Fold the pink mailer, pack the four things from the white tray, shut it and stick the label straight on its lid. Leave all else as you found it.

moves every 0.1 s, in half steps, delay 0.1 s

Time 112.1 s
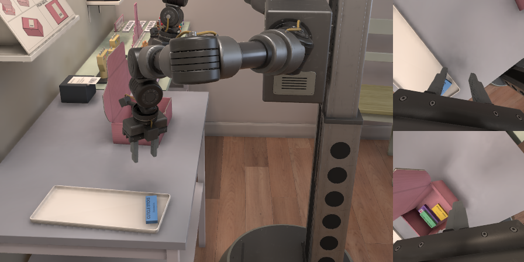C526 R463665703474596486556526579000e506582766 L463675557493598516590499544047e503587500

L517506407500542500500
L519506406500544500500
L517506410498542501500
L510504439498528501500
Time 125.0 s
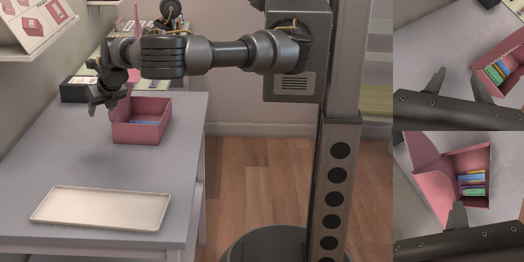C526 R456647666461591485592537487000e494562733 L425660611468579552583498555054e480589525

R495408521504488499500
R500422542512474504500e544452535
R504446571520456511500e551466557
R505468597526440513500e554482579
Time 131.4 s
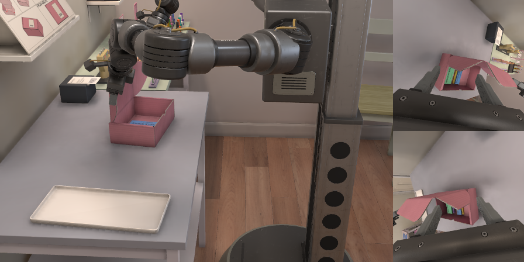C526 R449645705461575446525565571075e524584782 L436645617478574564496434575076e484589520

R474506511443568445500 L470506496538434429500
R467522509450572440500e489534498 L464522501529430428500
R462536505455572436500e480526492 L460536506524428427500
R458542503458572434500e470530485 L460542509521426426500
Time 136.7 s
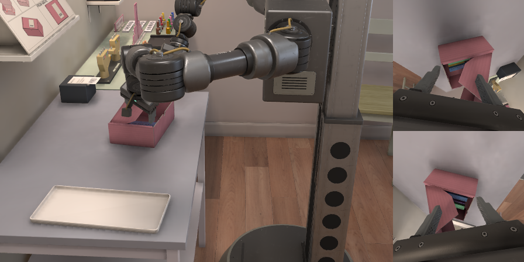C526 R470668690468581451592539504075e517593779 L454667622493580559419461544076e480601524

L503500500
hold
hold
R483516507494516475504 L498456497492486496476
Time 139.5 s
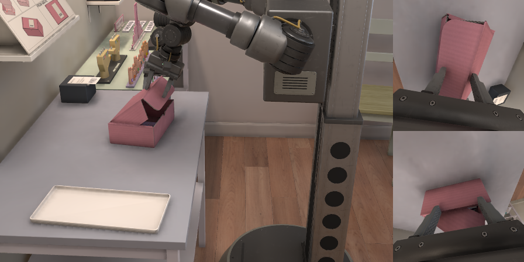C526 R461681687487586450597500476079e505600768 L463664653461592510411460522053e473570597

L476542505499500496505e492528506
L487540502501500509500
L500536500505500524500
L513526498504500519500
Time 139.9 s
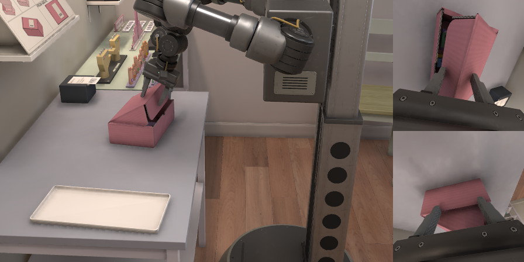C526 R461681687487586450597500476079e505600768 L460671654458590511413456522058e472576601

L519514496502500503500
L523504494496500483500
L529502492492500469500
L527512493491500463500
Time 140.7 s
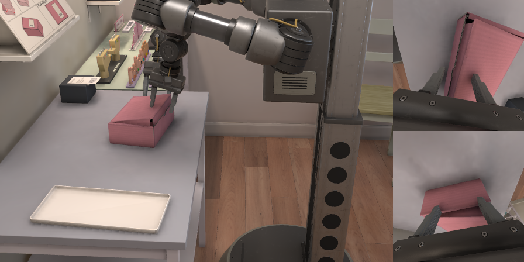C526 R461681687487586450597500476079e505600769 L469679652479598506405478523058e470582598

L500524500
L497518500
L497514500
L497510500
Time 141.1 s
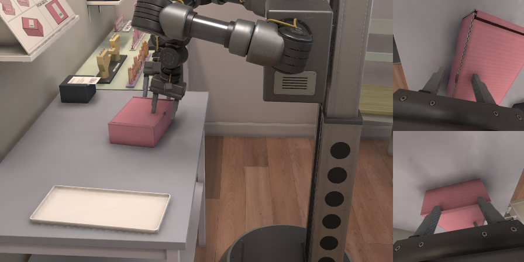C526 R461681687487586450597500476079e505600768 L469683652479598505405478524058e469584598

Le501496502
hold
hold
R501496502 L493482500
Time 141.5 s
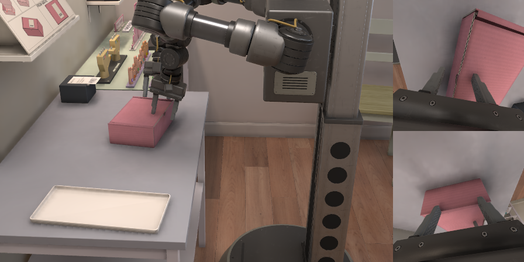C526 R461681687487586450597500476079e505600768 L469683652478597506405477524058e470583598

R502474503506498501460 L487458499498504497460
R505454511510500510460e510456507 L475450496494526499460
R512446524515502521464 L466462490490552503460
R517448537523502533500 L459472487486566505460
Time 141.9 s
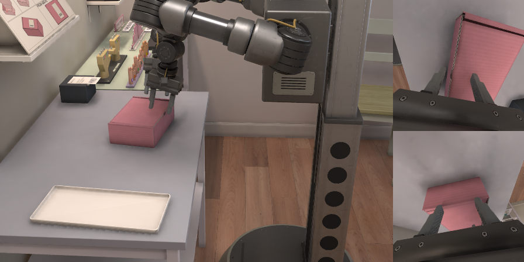C526 R463674690481588456597509476045e507593770 L464675651479598505412479542032e470577595

R512456548527502542500 L455476488485570503468
R492466555526502540500 L453478489485570503500
R471476555520502535500 L454478486486570505500e508470487
R448488554515500528500 L454478486486570505500
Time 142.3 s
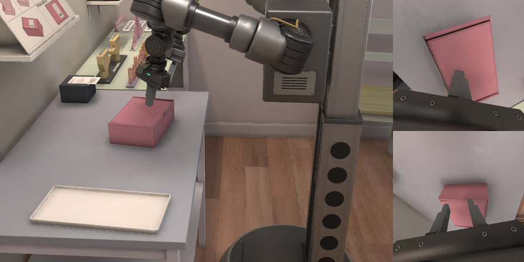C526 R462666699458586470591536478038e513587775 L456671648480598505439483578000e472571592

R432498556511498526500 L454478486485572503500
R419504558510498525500e519524520 L455478488485572503500
R415506560507498524500e518528519 L453478489485570503500
R414508559507498524500e512528514 L454478486486570505500
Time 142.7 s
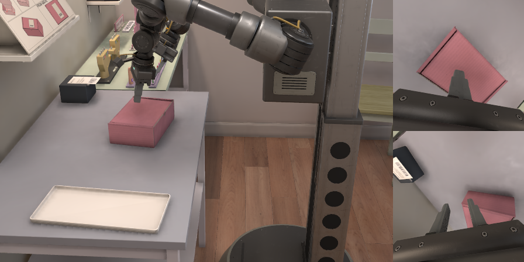C526 R447666711443579477582554483038e517592779 L446666646480598505486492599000e473566590

R415506560507498524500 L456480487488566504500
R416506557507498524500 L473486493492542503500
R413504557509498526500
R414506559509498526500
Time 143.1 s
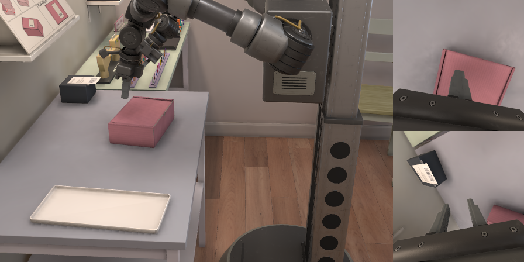C526 R430667723431569480572568488038e519599781 L439662644480598506524499597000e474564590

R414506559509498526500e494526495 L502502499500500500500
R420510550508498521500
R426516538506498518500
R437530515504498512500
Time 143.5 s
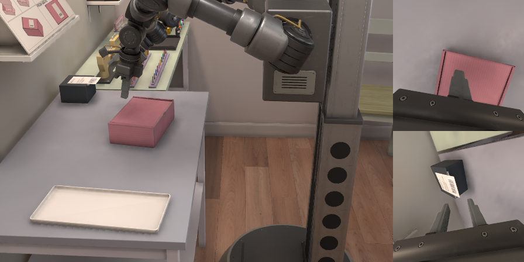C526 R412669735421559483560580493038e516605778 L439662644480598506524499597000e474564590

R451538500
R471528494
hold
hold
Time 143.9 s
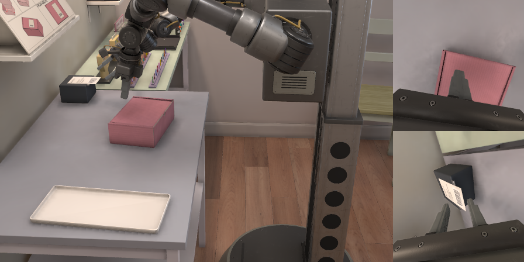C526 R403675736419556483557582495038e511609774 L439662644480598506524499597000e474563590

hold
R488508494
R475516489
R472518488
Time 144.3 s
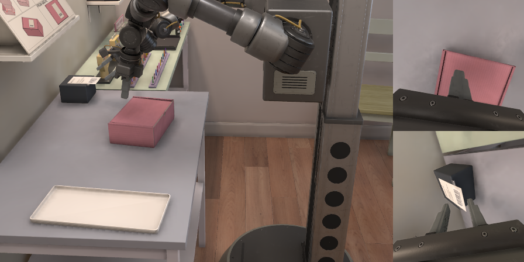C526 R402676735419556483557582494038e509611772 L439662644480598506524499597000e474564590

R477514492500500500462
R486500498
R497490500
R500488500
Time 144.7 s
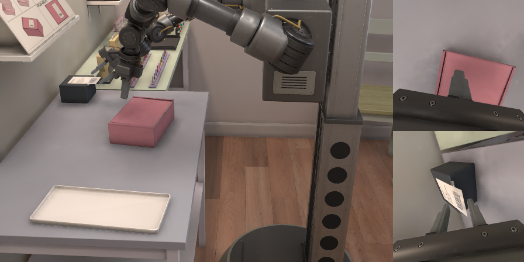C526 R398678734419556483558582495025e507612770 L439662644480598506524499597000e474564590

hold
hold
hold
hold
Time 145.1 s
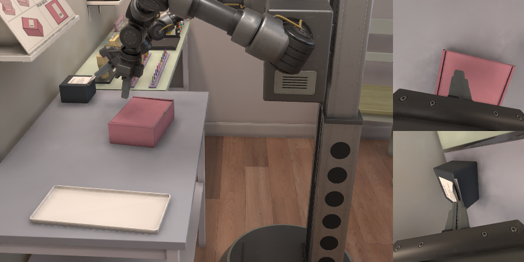C526 R398676734418555483557582494000e507611770 L439662644480598506524499597000e474564590

hold
hold
Re508522504
Re512538506
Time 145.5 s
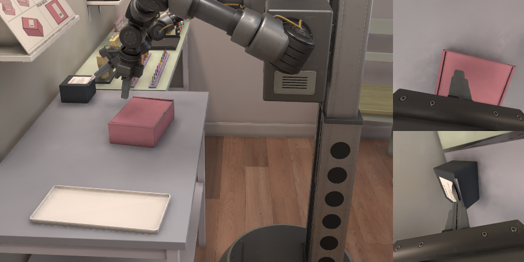C526 R398676734418555483557582494000e507613770 L439662644480598506524499597000e474564590

Re512548504
Re513550501
Re512548499
Re509548496
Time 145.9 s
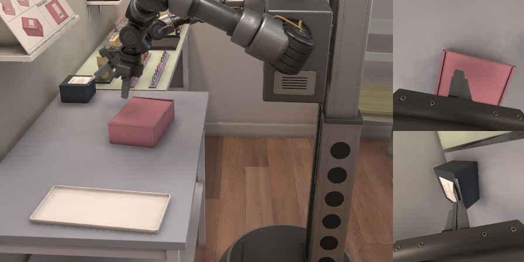C526 R398676734418555483557582494000e510622771 L439662644480598506524499597000e474564590

Re511546495
Re509544491
R499504498e509546489
Re507548485
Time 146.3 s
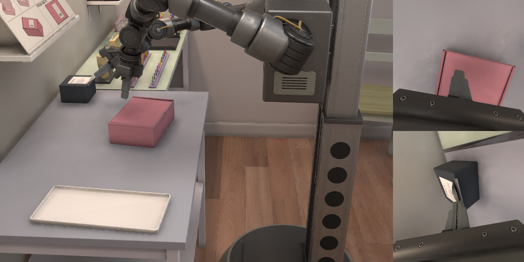C526 R398676734418555483557582494000e513632770 L439662644480598506524499597000e474564590

Re508546484
Re506546481
Re505548477
Re504546475
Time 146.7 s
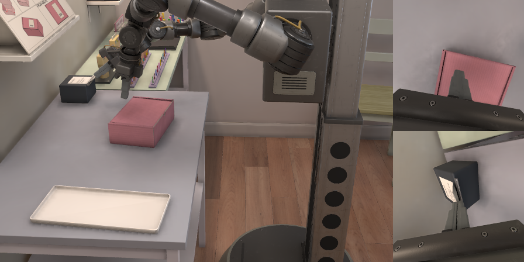C526 R398676734418555483557582494000e514642766 L439662644480598506524499597000e474564590

R502496499e502534479
R506476498e503512493
R514450500
R526428499
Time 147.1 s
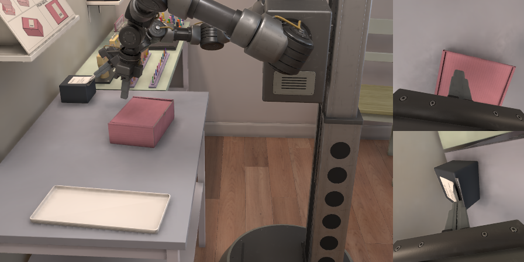C526 R398673734419556483557582494000e515645765 L439662644480598506524499597000e474564590

R536426492
R543440477500500503500
R547458459500502503500
R552478438501502504500
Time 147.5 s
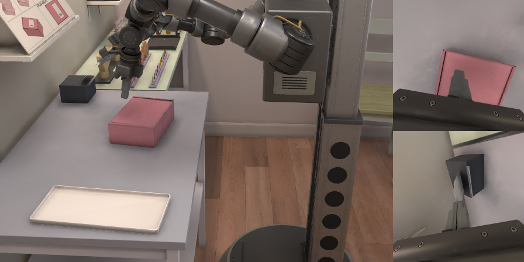C526 R406660731418555483556583494000e517642769 L439662644480598506524499597000e474564590

R557492425501504509500
R561502420501504509500
R560502418500504507500
R557502418500504507500
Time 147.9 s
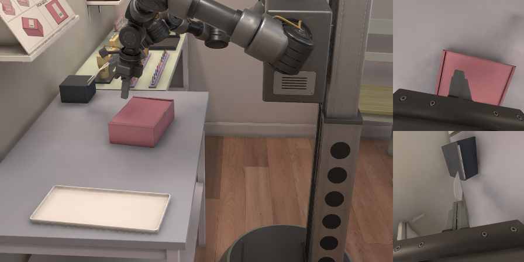C526 R419658716415550486551586493000e520648767 L439662644480598506524499597000e474564590

R559504417501504509500
R558502419501504509500
R560502418501504509500
R558502419503504508500
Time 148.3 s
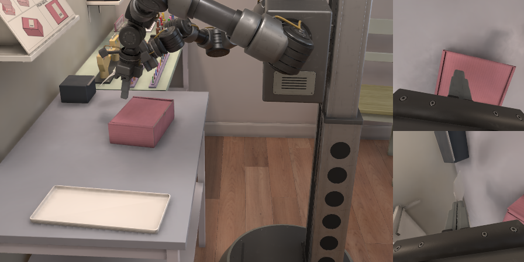C526 R431658698411545490546589492000e519656760 L439662644480598506524499597000e474564590

R560502418503504508500
R559502417501504509500e482526444
R560502418500504507500e475518447
R559500421501504509500e474518435
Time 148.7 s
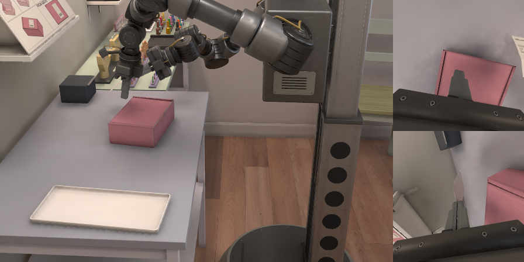C526 R444659681408540493540591492000e515662748 L439662644480598506524499597000e474564590

R558502419501504509500e476524421
R558502419503504508500e480528413
R549502431502504506500e487524423
R528500460
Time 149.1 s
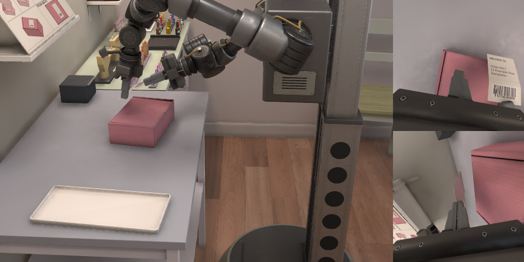C526 R456659664406534496534594492000e510667731 L439662644480598506524499597000e474564590

R507500490
hold
hold
hold
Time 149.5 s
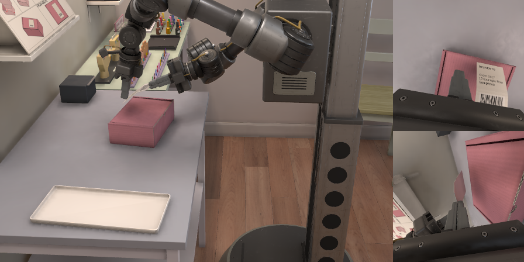C526 R458659661406533497533594492000e510668729 L439662644480598506524499597000e474564590

hold
R499500498
hold
hold
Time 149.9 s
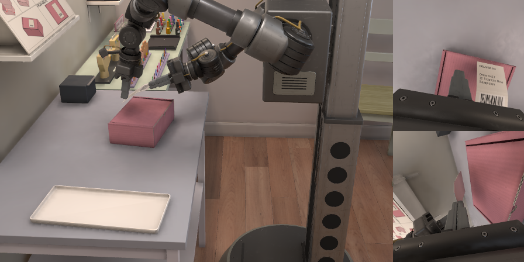C526 R458659661406533497534594492000e510668729 L439662644480598506524499597000e474564590

hold
R506516498 L498508521
R510532497 L497516544
R510538500 L497520554
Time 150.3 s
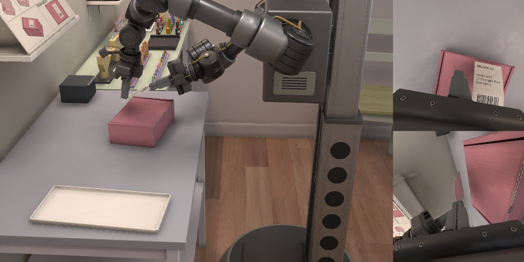C526 R459662661406533497533594492000e510667730 L439664648480598506524499597000e474566594

R510538500 L497520554
R513540498 L495520552
R515538497 L496520550
R515536497 L497526544e500538542
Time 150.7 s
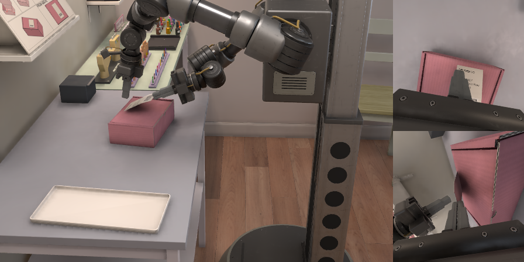C526 R462670660406533497533594492000e509666730 L438668659480598506524499597000e475572605

R515534497 L499532540e496548532
R508522497 L501542529e492554523
R503508498 L504546519e494548519
L503536510
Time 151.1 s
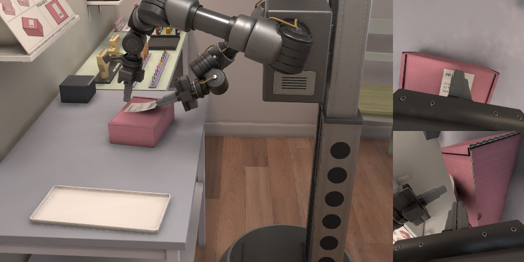C526 R464675660406533497533594492000e509666729 L438677666480598506524499597000e474582610

L502524503
L500516500
L502516499
hold
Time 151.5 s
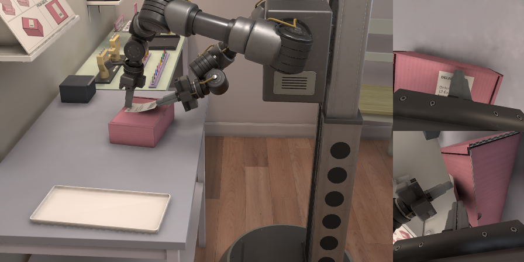C526 R464675660406533497533594492000e509666729 L438680666480598506524499597000e473584611

hold
R498500501 L499514498
hold
hold
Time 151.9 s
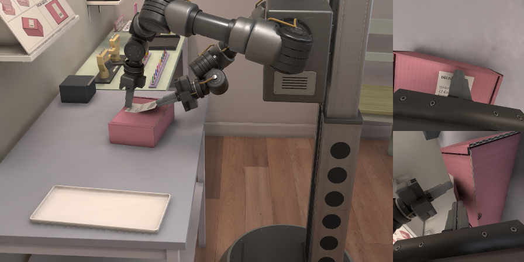C526 R464675660406533497533594492000e509666730 L438680666480598506524499597000e473585611

hold
R498502501500500500516
hold
hold
hold
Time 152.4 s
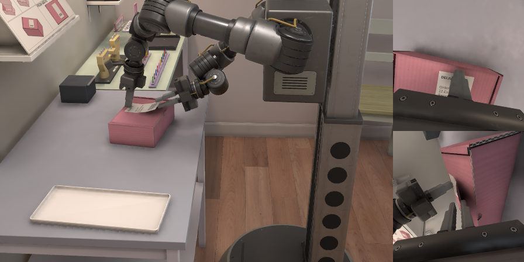C526 R464675660406533497533594492016e509666730 L438680666480598506524499597000e473585611

hold
hold
R499500498
R509500496498496497500
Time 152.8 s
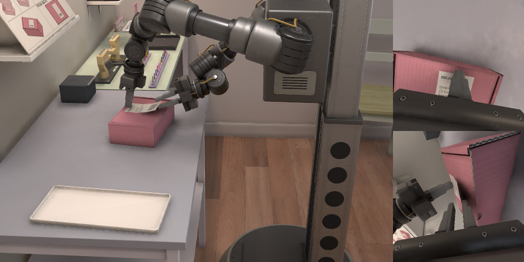C526 R464675660406533497533594492016e509666730 L438680666480598506524499597000e473585611

R524500493496494491500
R539502492492490486500
R546504489489484481500
R540512487488484484500
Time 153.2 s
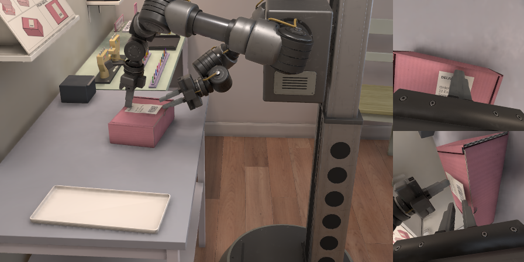C526 R470675659409540490541591490016e515671732 L438680666480598506524499597000e473585611

R528524488491488487500
R515540487
R504552488498498497500
R493544490 L512514496
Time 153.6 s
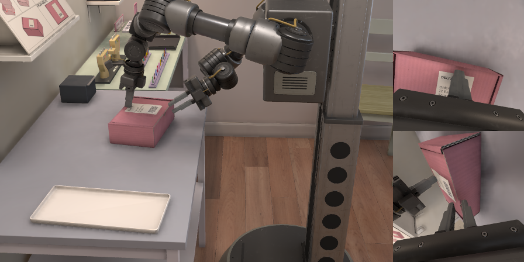C526 R476681656413546481548587488016e515671733 L438680666480598506524499597000e473585611

R488532496e468474493 L529514492
R490518500e477478499 L542514487
L548514488
L550514487
